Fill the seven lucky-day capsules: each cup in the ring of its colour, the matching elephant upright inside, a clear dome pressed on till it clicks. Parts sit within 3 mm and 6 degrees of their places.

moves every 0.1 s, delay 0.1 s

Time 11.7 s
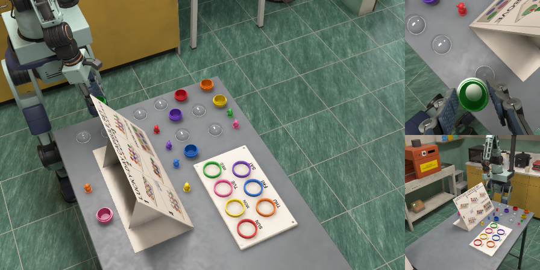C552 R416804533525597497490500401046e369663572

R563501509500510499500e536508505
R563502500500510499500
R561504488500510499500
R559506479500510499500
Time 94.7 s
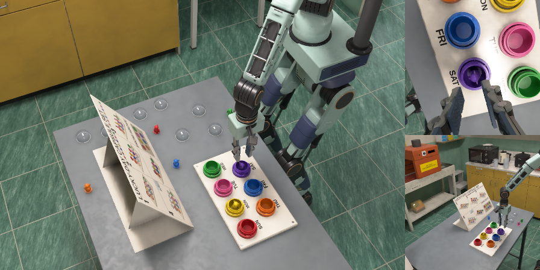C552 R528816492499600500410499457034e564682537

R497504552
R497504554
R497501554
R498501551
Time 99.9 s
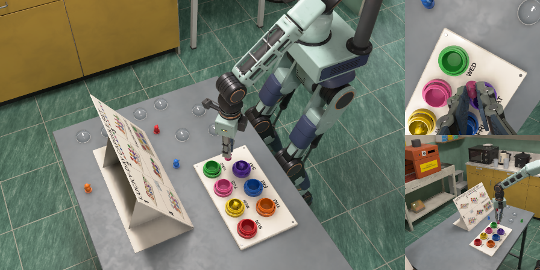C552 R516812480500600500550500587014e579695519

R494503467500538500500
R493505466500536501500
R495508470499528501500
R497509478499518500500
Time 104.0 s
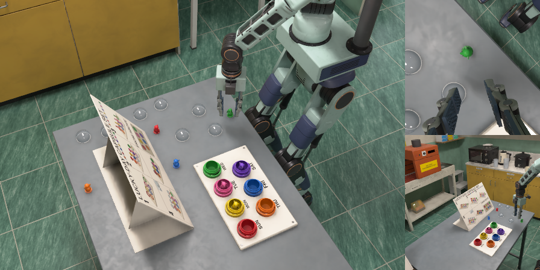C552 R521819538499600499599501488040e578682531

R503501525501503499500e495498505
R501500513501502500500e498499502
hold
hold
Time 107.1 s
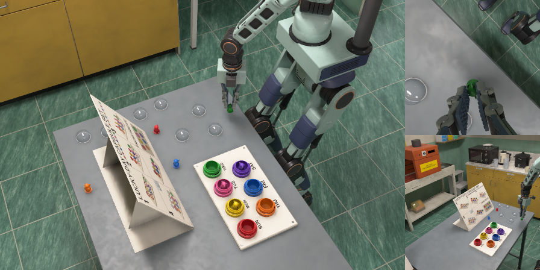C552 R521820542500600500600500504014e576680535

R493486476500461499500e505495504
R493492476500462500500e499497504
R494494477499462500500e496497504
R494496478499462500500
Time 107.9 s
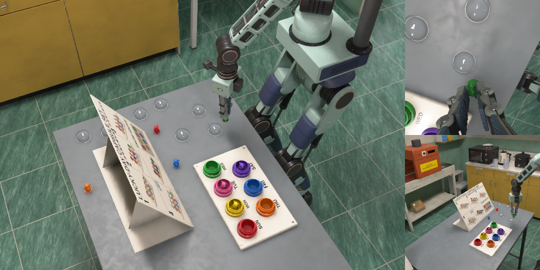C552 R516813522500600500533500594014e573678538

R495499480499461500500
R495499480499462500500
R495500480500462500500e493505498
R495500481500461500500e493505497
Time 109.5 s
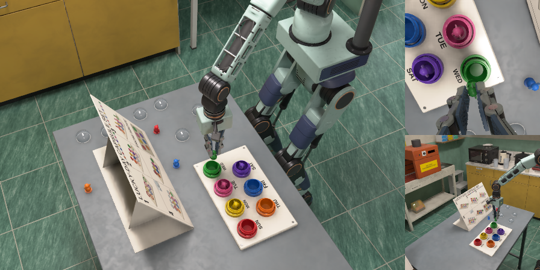C552 R505815482500600500408500460014e553692533

hold
R500499500
hold
R500501500
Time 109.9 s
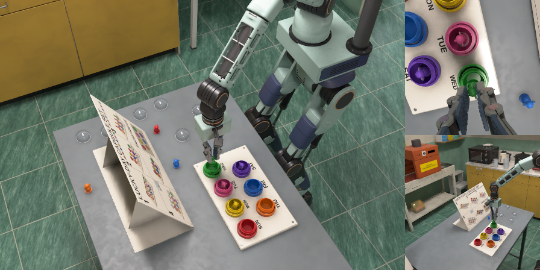C552 R505815481500600500410500457014e552693533

R500505500
R500510501
R500515500
R500518500
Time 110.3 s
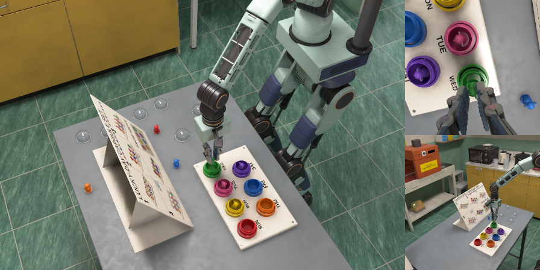C552 R504819481500600500410500457014e551695532

R500516500
R500511500
R500506500
R500503500
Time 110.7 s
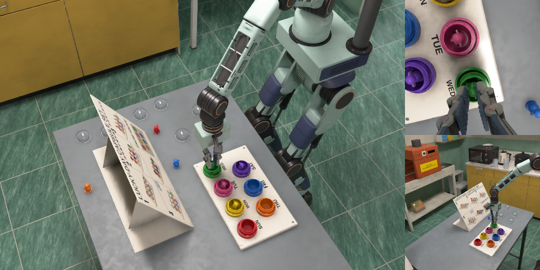C552 R504824481500600500410500457014e550698530

R500502500
R500501500500500500516
hold
hold
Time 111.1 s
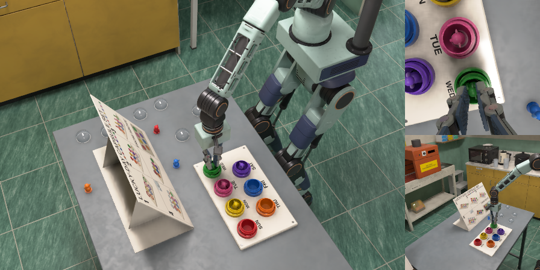C552 R504825481500600500410500457023e550698530

hold
hold
hold
R500488501
R498476503
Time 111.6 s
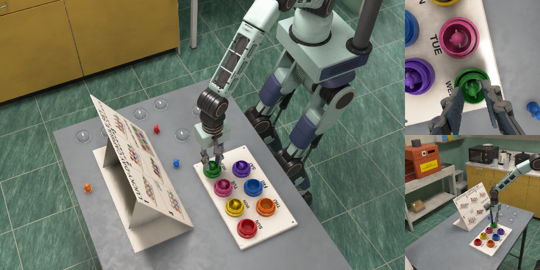C552 R504823481500600500410500457030e550697531

R490476516
R481484530500500500510
R474488539
R472490543
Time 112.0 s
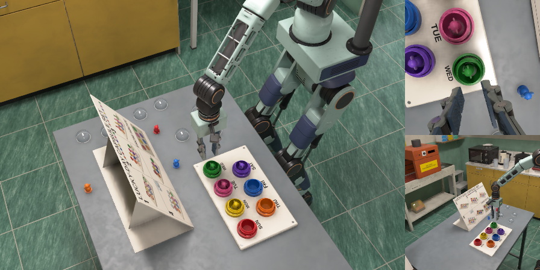C552 R497815493500600499410500457040e548690539

R473492541e490492519
R476493537
R481494530
R486496522
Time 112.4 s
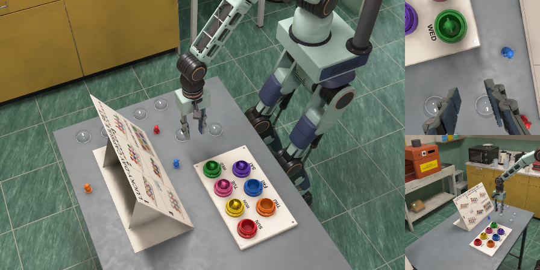C552 R488812508500600499410500457040e544686547

R493498511
R498500503
hold
hold
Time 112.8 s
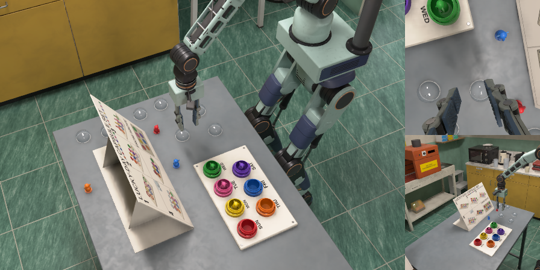C552 R485811512500600500410500457040e543686549

hold
B500498502
B500496505
B499493508
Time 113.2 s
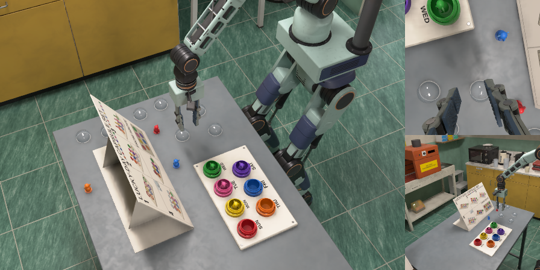C552 R485811512500600500410500456040e543686549

B499489512
B499486516
B499483519
B499481522
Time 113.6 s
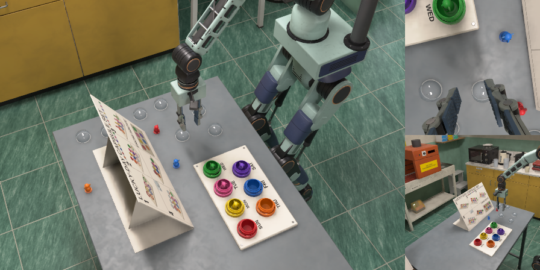C552 R487811512500600500412500452040e543686552

B499478525
B499476528
B499473530
B499471533
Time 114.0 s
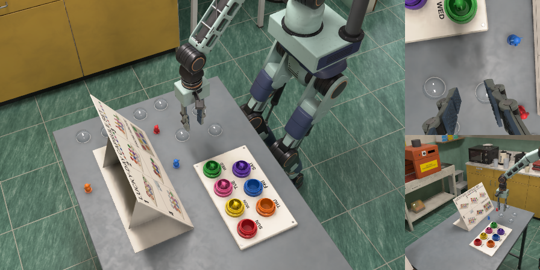C552 R490811513500600500417500444040e543686557

B499469536
B499468537
B499466539
B498465541
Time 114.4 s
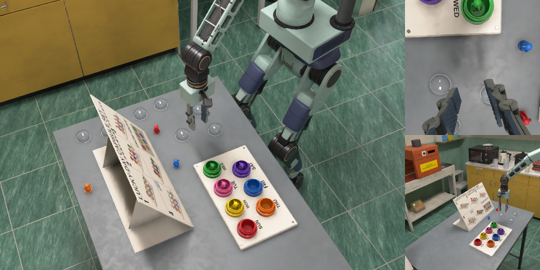C552 R494811514500600500423500436040e541686563

B498464542
B499463543
B499462543
B499461544
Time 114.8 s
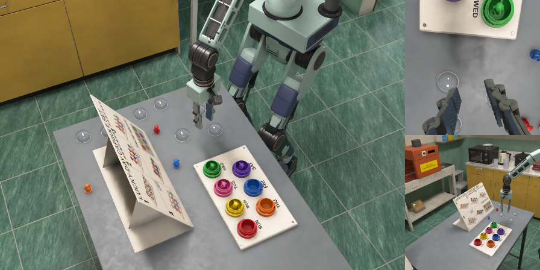C552 R500811516500600500433500425040e539686571

B499460545
B499461545
B498462544
B498462544
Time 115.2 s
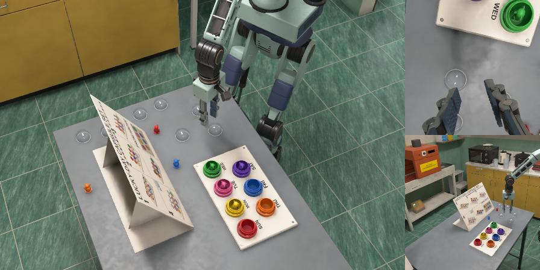C552 R504811518500600500443500418040e536686579

B499463543
B499464542
B499465539
B499467537
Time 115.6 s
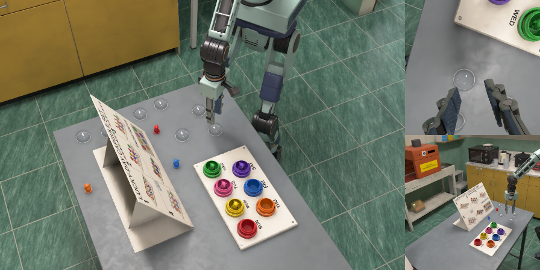C552 R508811521500600500454500411040e532686585

B499469536
B498471534
B498472532
B499474530
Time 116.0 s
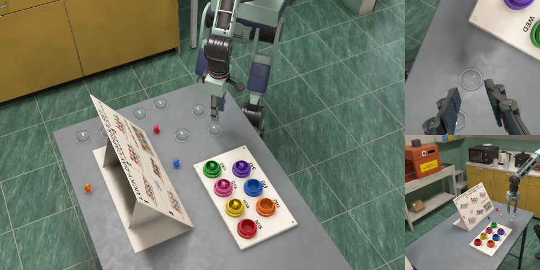C552 R511811524500600500464500407040e528686590

B499477526
B499480523
B499482520
B499485517
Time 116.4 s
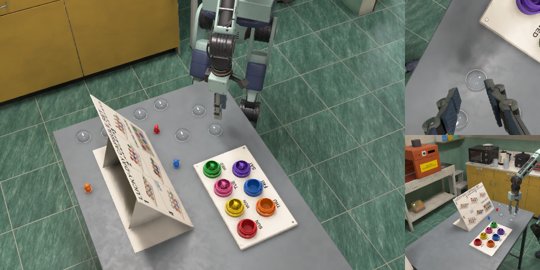C552 R512811526500600500471500404040e525686593

B499488514
B500492511
B500495507
hold
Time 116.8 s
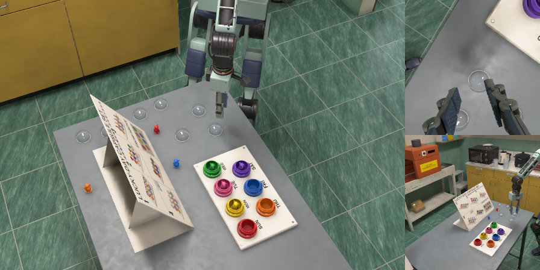C552 R513811527500600500474500403040e523686595

B500498501
B500496503
B501493505
B502491508
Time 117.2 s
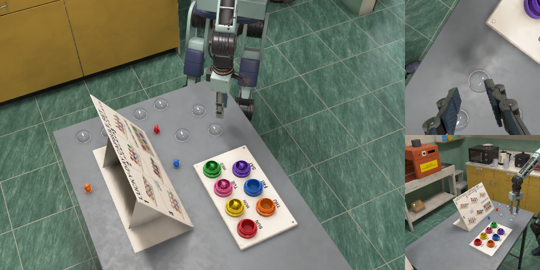C552 R513811527500600500475500403040e522686595

B502488510
B503485513
B503483515
B504480517
